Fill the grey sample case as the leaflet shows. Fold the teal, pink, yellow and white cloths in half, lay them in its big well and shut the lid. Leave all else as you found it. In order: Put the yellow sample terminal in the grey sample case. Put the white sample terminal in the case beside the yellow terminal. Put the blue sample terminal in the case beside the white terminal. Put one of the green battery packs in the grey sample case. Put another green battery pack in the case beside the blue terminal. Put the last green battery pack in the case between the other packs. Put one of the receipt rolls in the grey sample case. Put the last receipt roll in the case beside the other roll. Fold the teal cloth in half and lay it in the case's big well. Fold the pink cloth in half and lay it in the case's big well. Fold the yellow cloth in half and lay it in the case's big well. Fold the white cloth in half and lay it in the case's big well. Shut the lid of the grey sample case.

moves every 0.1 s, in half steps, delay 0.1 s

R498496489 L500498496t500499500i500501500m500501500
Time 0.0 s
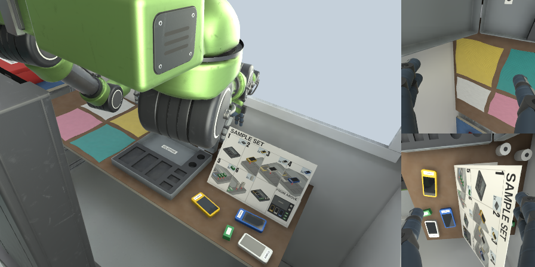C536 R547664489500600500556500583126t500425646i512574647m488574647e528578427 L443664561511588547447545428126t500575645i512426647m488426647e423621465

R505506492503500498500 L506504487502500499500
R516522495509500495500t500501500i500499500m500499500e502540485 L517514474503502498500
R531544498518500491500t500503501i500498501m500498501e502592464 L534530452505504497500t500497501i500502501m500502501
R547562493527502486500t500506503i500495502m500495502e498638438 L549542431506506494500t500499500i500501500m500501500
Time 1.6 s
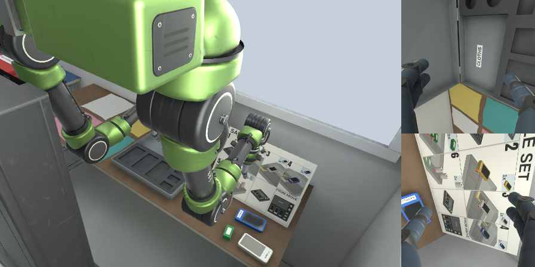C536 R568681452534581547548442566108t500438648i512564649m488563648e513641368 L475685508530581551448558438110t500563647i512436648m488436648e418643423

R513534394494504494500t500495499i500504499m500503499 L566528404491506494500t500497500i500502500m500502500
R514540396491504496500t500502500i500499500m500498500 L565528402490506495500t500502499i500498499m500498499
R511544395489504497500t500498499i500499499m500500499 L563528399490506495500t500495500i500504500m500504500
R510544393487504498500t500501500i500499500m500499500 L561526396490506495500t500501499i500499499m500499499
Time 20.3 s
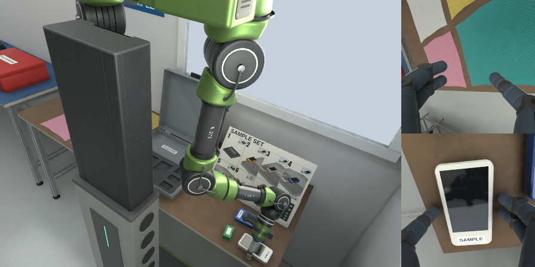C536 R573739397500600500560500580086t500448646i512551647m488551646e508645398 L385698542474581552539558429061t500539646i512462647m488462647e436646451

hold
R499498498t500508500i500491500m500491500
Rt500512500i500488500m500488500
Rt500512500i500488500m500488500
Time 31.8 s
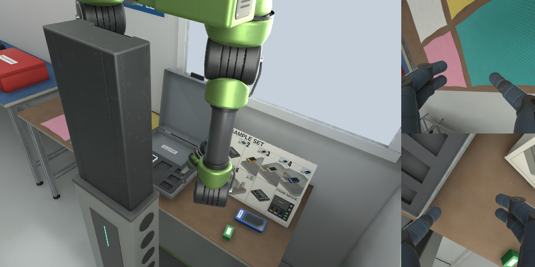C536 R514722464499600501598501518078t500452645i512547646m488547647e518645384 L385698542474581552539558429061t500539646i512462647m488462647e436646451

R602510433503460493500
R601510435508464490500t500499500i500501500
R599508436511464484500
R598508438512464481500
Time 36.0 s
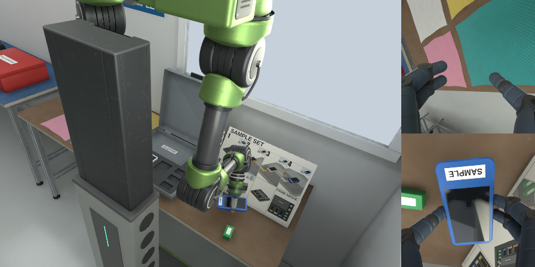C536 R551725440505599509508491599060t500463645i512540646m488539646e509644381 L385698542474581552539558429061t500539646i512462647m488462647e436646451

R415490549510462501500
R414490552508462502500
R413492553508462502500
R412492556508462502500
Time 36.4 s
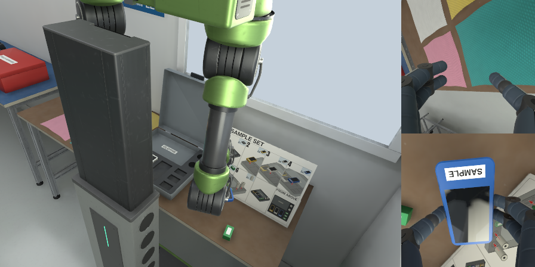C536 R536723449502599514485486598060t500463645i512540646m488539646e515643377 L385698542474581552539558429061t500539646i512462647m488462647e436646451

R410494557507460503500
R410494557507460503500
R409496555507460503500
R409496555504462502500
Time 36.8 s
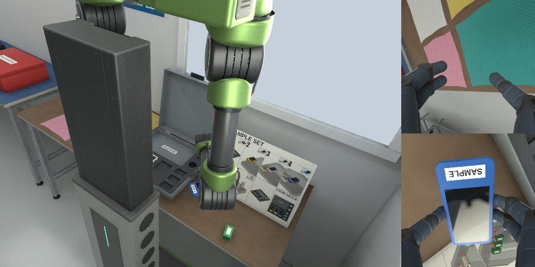C536 R521722459498598518463482591060t500463645i512540646m488539646e522644380 L385698542474581552539558429061t500539646i512462647m488462647e436646451

R409496555504462502500
R409496558501464502500
R408498556501466502500
R406498557501468502500
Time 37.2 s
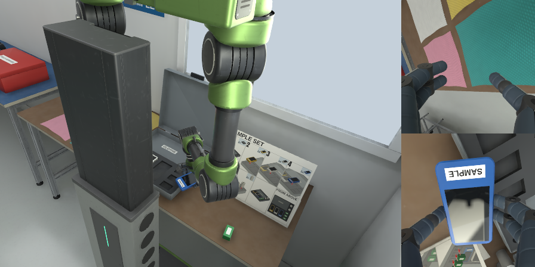C536 R505722469494598519443481580060t500463645i512540646m488539646e524646390 L385698542474581552539558429061t500539646i512462647m488462647e436646451

R403498556500468500500
R403498556499470498500
R403498556496470498500
R403498556493470497500
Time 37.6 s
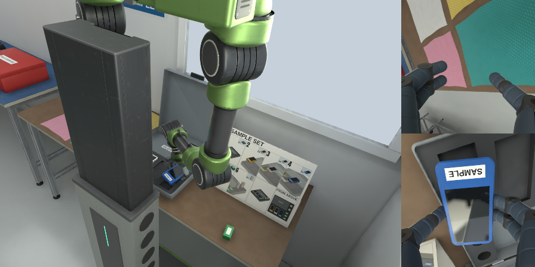C536 R488722479491598517429482568060t500463645i512540646m488539646e520646404 L385698542474581552539558429061t500539646i512462647m488462647e436646451

R406498557491468494500
R411500554488472491500
R432508541484482489500
R455516527481494488500
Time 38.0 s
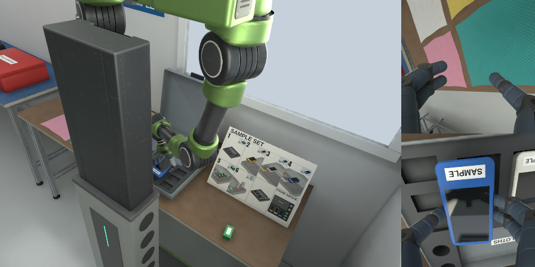C536 R472723489493599509418489556060t500463645i512540646m488539646e508643421 L384698542474581552539558429061t500539646i512462647m488462647e436646451

R476522514484502489500
R488520507489504493500
R495512503
hold
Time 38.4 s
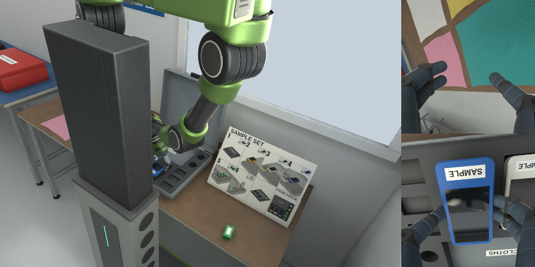C536 R468727492499600500417499556060t500463645i512540646m488539646e498637434 L384698543474581552539558429061t500539646i512462647m488462647e436645451

R499500498500500500500
hold
hold
R502504499
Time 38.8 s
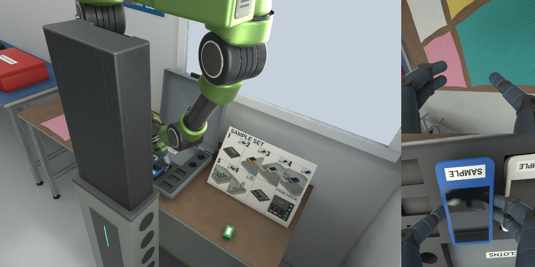C536 R468727492499600500417500556060t500463645i512540646m488539646e497636436 L385698542474581552539558429061t500539646i512462647m488462647e436645451

R503510498
R503514498
R502516496
R501514497
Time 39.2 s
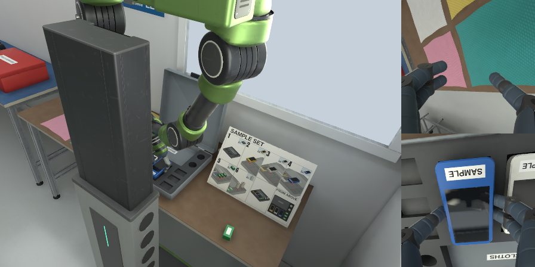C536 R468729492499600499417500556060t500463645i512540646m488539646e497636437 L384698542474581552539558429061t500539646i512462647m488462647e436645451

R501512497
hold
hold
R501502497
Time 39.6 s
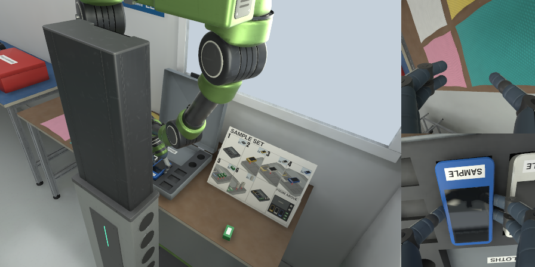C536 R468731492499600500417499556060t500462645i512539646m488539646e496635438 L384698542474581552539558429061t500539646i512462647m488462647e436645451

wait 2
Rt500518497i500484498m500484498
Rt500506500i500495500m500495500
Rt500499500i500501500m500501500
Rt500498500i500502500m500502500
Rt500497500i500503500m500503500
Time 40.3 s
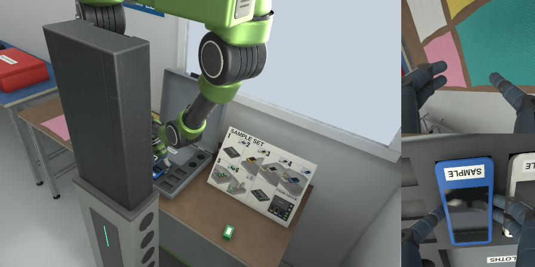C536 R468731492499600500417499556063t500460645i512540646m488540646e496635438 L384698542474581552539558429061t500539646i512462647m488462647e436645451

Rt500497500i500504500m500504500
Ri500504500m500504500
Ri500504500m500504500
Ri500504500m500504500
Rt500498500
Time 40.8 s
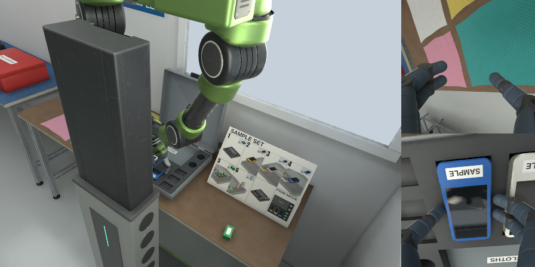C536 R468731492499600500417499556070t500457645i512544646m488544646e496635438 L384698542474581552539558429061t500539646i512462647m488462647e436645451

Rm500503501
hold
hold
R502486496503500501500t500501500i500499501
R503468493505498501500i500497500
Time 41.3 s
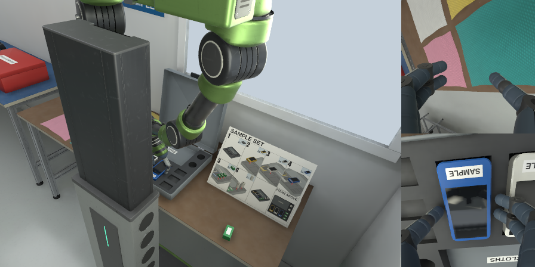C536 R468731492499600500417499556073t500456645i512546646m488545646e496635438 L384698542474581552539558429061t500539646i512462647m488462647e436645451

R512450486514496508500i500497500m500499500
R526444473521494511500t500500501i500497500m500496500
R548452455523492512500t500503501m500498500
R564464440521492508500t500501501m500497500
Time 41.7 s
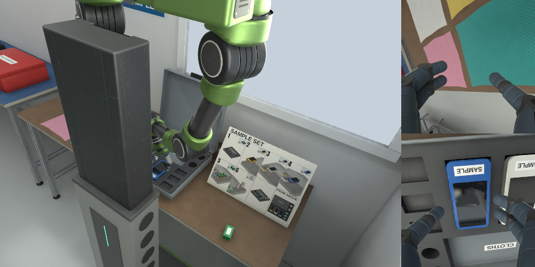C536 R470723490495599508416491554070t500457645i512543646m488544647e503640428 L384698543474581552539558429061t500539646i512462647m488462647e436646451

R576476428515494505500t500503500i500498500
R579484426510494501500t500500499m500497500
R578492425505496497500t500504500i500497500
R579496426501496495500t500501500i500499500m500500499
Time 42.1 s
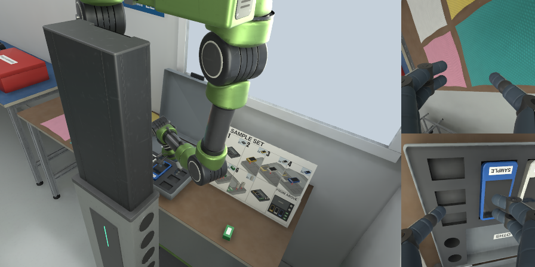C536 R483719479491598517414484549066t500459645i512541646m488542647e516646408 L385698542474581552539558429061t500539646i512462647m488462647e436646451

R578500427497496495500t500499500i500499500m500499500
R579500429492496495500t500499500
R579504429489494493500i500499500m500498500
R580506431488496491500m500499500
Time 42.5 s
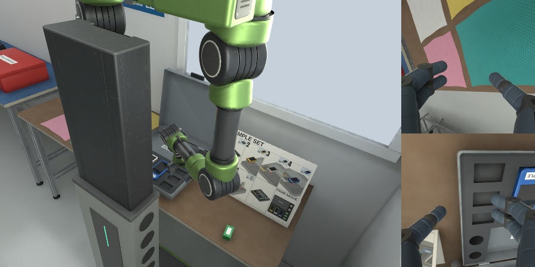C536 R496719467493599514413487547064t500459645i512540646m488541647e525646394 L384698542474581552539558429061t500539646i512462647m488462647e436646451

R580508431486496492500t500504500i500497500m500497500
R578508432486498492500t500502500i500498500
R580510431487496494500t500504500i500497500m500497500
R577510430490494495500t500501500
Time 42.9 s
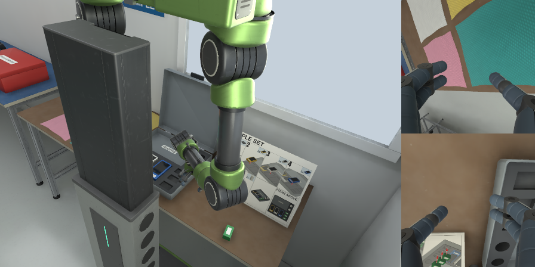C536 R510720455497600506411495546060t500462645i512538646m488538647e529644383 L385698542474581552539558429061t500539646i512462647m488462647e436646451

R579512429493494497500i500499500
R576512428495494496500t500501500
R575512427496494498500t500501500i500499500m500499500
R574512425496492498500i500499500
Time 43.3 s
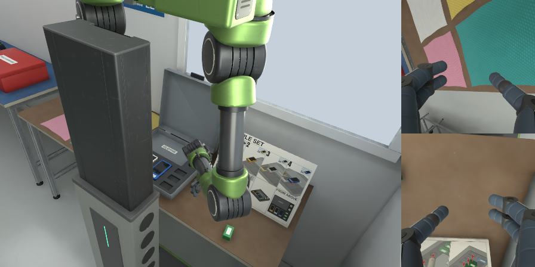C536 R524722442499600501410498543057t500463645i512537646m488537647e530641371 L385698542474581552539558429061t500539646i512462647m488462647e436646451

R573512423t500504500i500497500m500497500
R569510421t500501500i500498500
R565510419t500503500i500497500m500497500
R561512416t500501500i500499500m500499500
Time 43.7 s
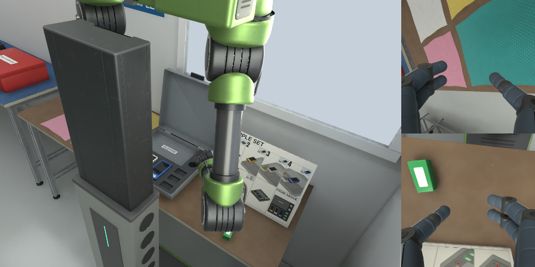C536 R536724429499600500408499540053t500465646i512535647m488535647e523636358 L385698542474581552539558429061t500539646i512462647m488462647e436646451

R558516418t500504500i500497500m500497500
R552522424t500501500i500498500m500498500
R538538442
R523556465t500499500
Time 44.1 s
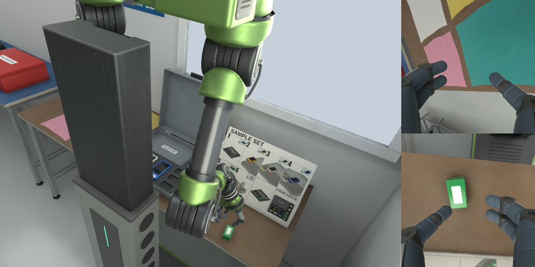C536 R546727416499600500408499540048t500468646i512533647m488533647e504631352 L385697542474581552539559429061t500539646i512462647m488462647e436646451

R512560486
R507552496
R504532500499500498500
R502516499
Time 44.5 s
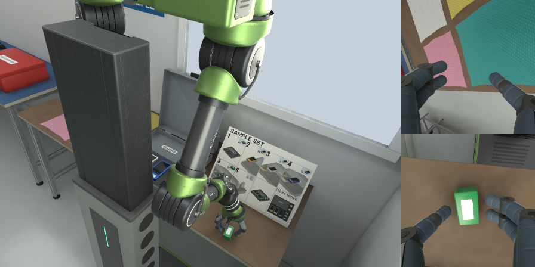C536 R548737413499600500408499540049t500467646i512532647m488532647e496632358 L384698542474581552539558429061t500539646i512462647m488462647e436646451

hold
hold
hold
Rt500507500i500493500m500493500
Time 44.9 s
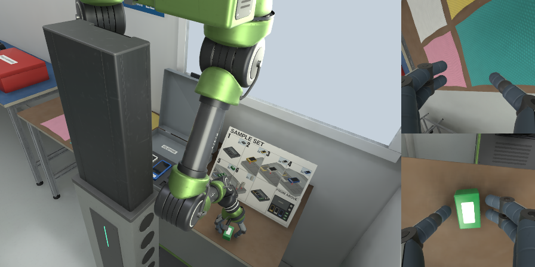C536 R548738413500600499408500540049t500467646i512532647m488532647e497633359 L385698542474581552539558429061t500539646i512462647m488462647e436646451

Rt500512500i500488500m500488500
Rt500512500i500488500m500488500
hold
Rt500505498i500497499m500497499
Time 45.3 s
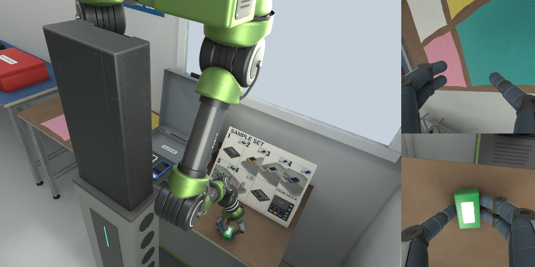C536 R548738413500600499408500540029t500477646i512523647m488523647e497633359 L385698542474581552539558429061t500539646i512462647m488462647e436646451

Rt500513494i500490496m500490496
Rt500521490i500484493m500484493
Rt500521491i500483494m500483494
Rt500521492i500482494m500482494
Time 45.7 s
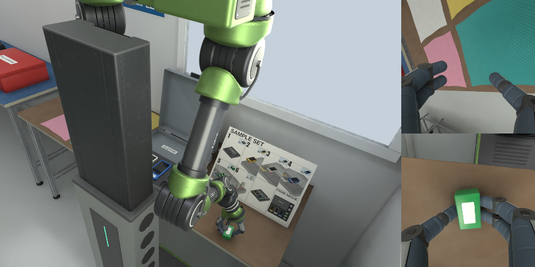C536 R548738413500600499408500540027t500479644i512522646m488522646e497633359 L385698542474581552539558429061t500539646i512462647m488462647e436646451

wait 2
R500482500500498500500
R499464503500496500500
R497446514500488500500
R492440526500480500500
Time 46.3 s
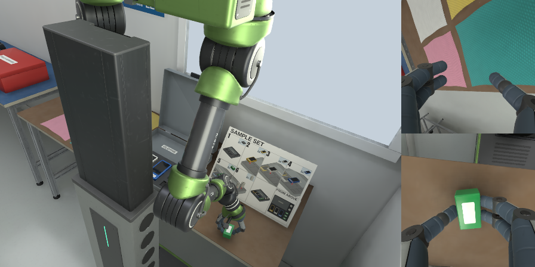C536 R548734413500600499408500539026t500479644i512522646m488522646e497632357 L385698542474581552539558429061t500539646i512462647m488462647e436646451

R480446547500470500500
R469458565500466500500
R456472574501462502500
R449480570501462502500
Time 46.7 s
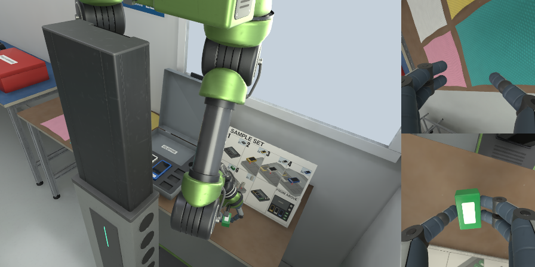C536 R544726421500600499403501522026t500479644i512522646m488522646e507631351 L384698542474581552539558429061t500539646i512462647m488462647e436646451

R446486561501462502500
R445490552500462500500
R444492546500462500500
R444492543500462500500
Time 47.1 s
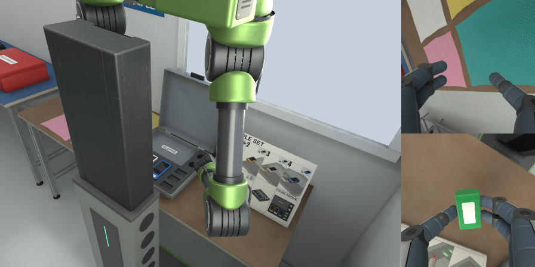C536 R535723432500600500400500499026t500479644i512522646m488522646e525633353 L385698542474581552539558429061t500539646i512462647m488462647e436646451

R445494540501462502500
R445494540499462503500
R445494540499462503500
R445494540500462500500
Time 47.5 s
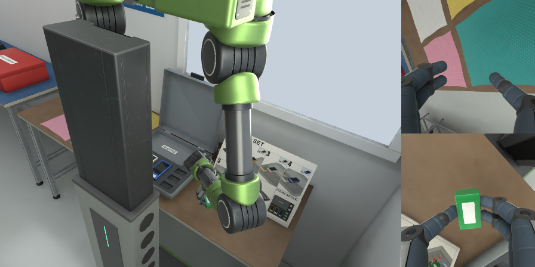C536 R526722439500600499403500477026t500479644i512522646m488522646e535635359 L385698542474581552539558429061t500539646i512462647m488462647e436646451

R443496541500462500500
R440496541500462500500
R437496543501462502500
R434498545501462502500
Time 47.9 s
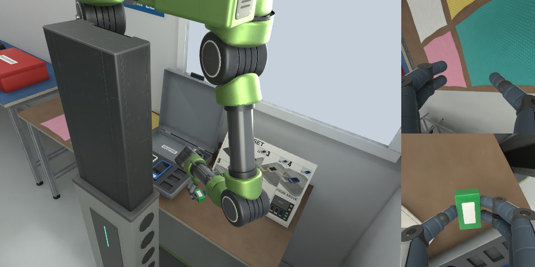C536 R516722447501600499411500455026t500479644i512522646m488522646e539638367 L385698542474581552539558429061t500539646i512462647m488462647e436646451

R427498546501462502500
R421498548500464500500
R413500546500466500500
R409500546500466500500
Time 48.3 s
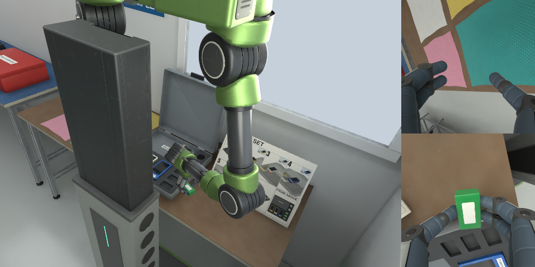C536 R503721455501600500423500436026t500479644i512522646m488522646e539641376 L385698542474581552539558429061t500539646i512462647m488462647e436646451

R405500544499466503500
R409502543499468503500
R419508540501472502500
R435514535500476500500
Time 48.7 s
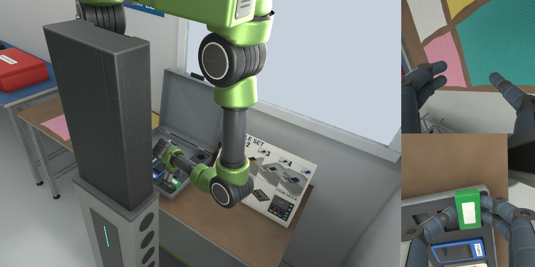C536 R487722463500600499437500422026t500479644i512522646m488522646e534644387 L385698542474581552539558429061t500539646i512462647m488462647e436646451

R456522524
R473524514
R489518504
R496508500501500502500t500520492i500481493m500481493
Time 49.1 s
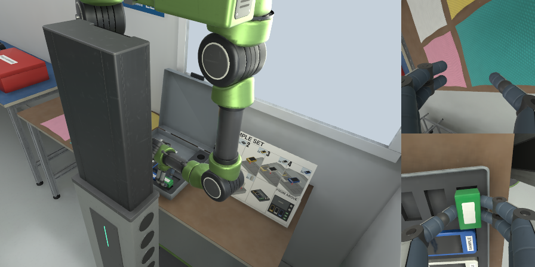C536 R479726467501600499444500417026t500479644i512522646m488522646e528646394 L384698542474581552539558429061t500539646i512462647m488462647e436646451

hold
hold
hold
R503506501498500501500
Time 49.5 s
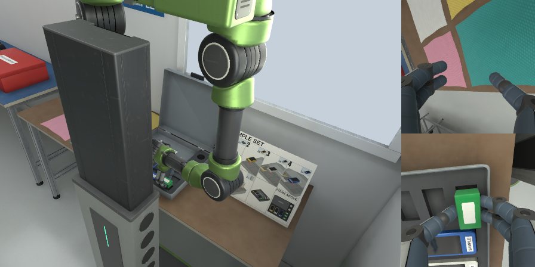C536 R479726467500600500444500417026t500479644i512522646m488522646e527646394 L385698542474581552539558429061t500539646i512462647m488462647e436646451

R503512501495500503500
R503516501
R502518499
R500518500
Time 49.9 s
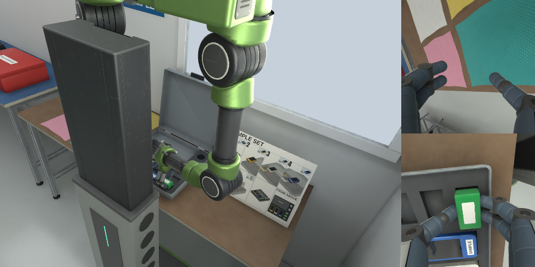C536 R479728467499600497444497417026t500479644i512522646m488522646e527646395 L384698542474581552539558429061t500539646i512462647m488462647e436646451

R499516498
hold
R501504497
hold
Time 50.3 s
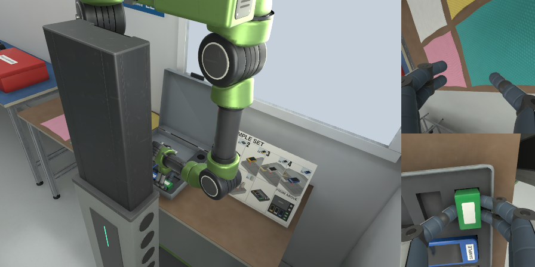C536 R479731468499600497444497417026t500479644i512522646m488522646e526646395 L384698542474581552539558429061t500539646i512462647m488462647e436645451

hold
Rt500510497i500490497m500490497
Rt500499500i500499500m500499500
Rt500498500i500501500m500501500
Rt500497500i500502500m500502500
Ri500502500m500502500
R502502499m500502500
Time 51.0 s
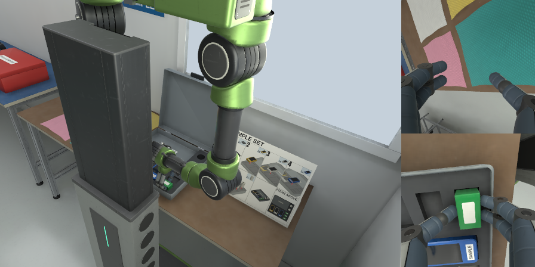C536 R479731467499600498444497417030t500477644i512524646m488524646e526646395 L384698542474581552539558429061t500539646i512462647m488462647e436646451

Ri500501500
Rt500498501m500502500
Ri500501500
Rt500497501
hold
Rm500499500
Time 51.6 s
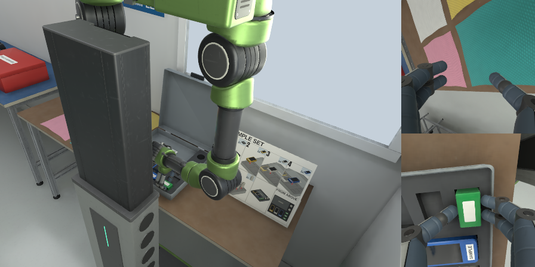C536 R479731468499600498444497417033t500476644i512526646m488526646e526646395 L384698542474581552539558429061t500539646i512462647m488462647e436645451

Rt500496501
hold
R501494497
R502478499t500496501
R502454499500502500500t500497500m500501500
R503430498500508500500t500499500i500501500
R514418496502516499500t500498500i500502500m500503500
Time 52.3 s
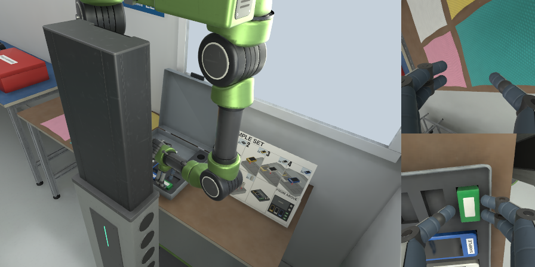C536 R480726468499600497443497418037t500472645i512526646m488526646e527646395 L384698542474581552539558429061t500539646i512462647m488462647e436646451

R528416497502524499500
R543424497503530498500t500497501i500503500m500503500
R553436498501528497500i500502500
R551450499501524497500
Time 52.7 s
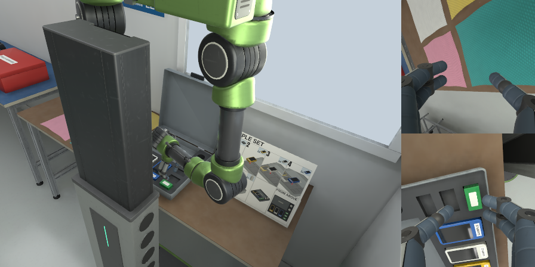C536 R485712467499600499432499427042t500470645i512529647m488529646e530646391 L384698542474581552539558429061t500539646i512462647m488462647e436646451

R543464497501518497500i500501500
R528478497
R515488498502506499500
hold
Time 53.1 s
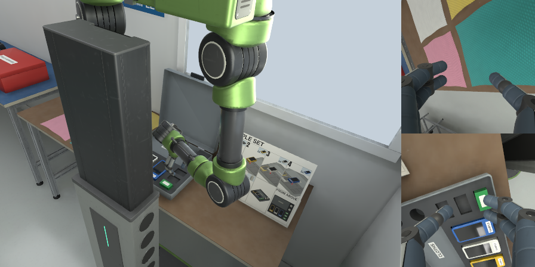C536 R492706467500600499425500434044t500469646i512530647m488530646e531645388 L385698542474581552539558429061t500539646i512462647m488462647e436646451

hold
hold
B501500500
B509500500
B523500500
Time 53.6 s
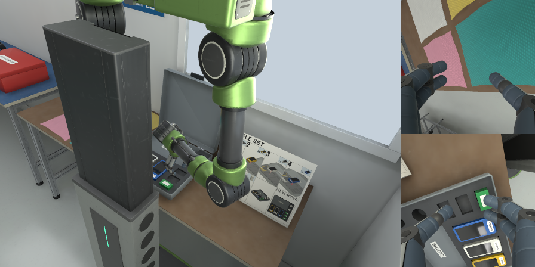C536 R492706467500600500425500434044t500469646i512530647m488530646e531645388 L385698542474581552539558429061t500539646i512462647m488462647e436646451

B536500500
B542500500
B540500500
B531500500
